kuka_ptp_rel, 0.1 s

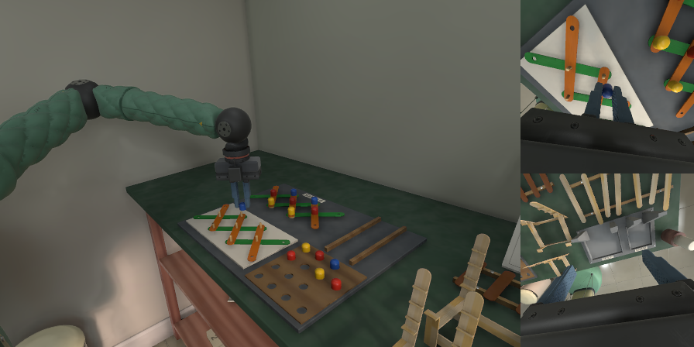R joints -19 123 23 104 120 -83 25, 678 -510 255, 0 0 -100, 0 -100 0, 110. L joints 114 54 -113 119 -80 80 -71, 668 248 66, 0 0 -100, 75 -66 0, 17. Torso joints 460. Base. Camera 309 -445 422, 49 80 -34, 83 -54 -9

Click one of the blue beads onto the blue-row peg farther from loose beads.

L: PTP_REL {A1 -0.10, A2 0.15, A3 -0.02, A4 -0.05, A5 -0.12, A6 -0.01, A7 -0.17}
L: GRIP(0.3)
